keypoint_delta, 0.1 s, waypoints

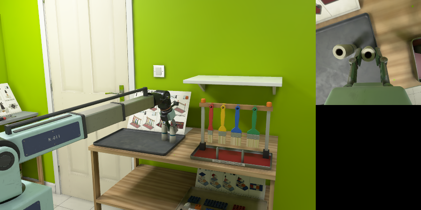R 78 448 1538, 27 90 34, 78 0 -62, 35. Base. Camera 1337, 0 19 98, 100 2 0

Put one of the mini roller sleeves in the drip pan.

R504470492510500493491500509 B500500500
